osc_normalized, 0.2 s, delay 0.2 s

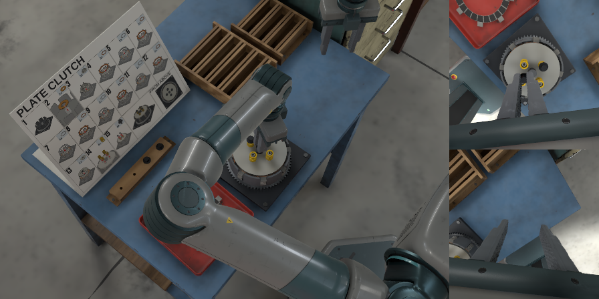R 514 -275 978, 0 0 -100, -70 -72 0, 60. L 510 43 928, 1 1 -100, 87 -49 1, 11. Camera 191 574 2140, 28 -34 -90, -77 -63 0

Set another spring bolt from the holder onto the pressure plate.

[0.001, 0.003, 0.000, 0.000, 0.000, 0.000, 0.06, -0.003, -0.004, -0.007, 0.004, 0.001, 0.011, 1.00]
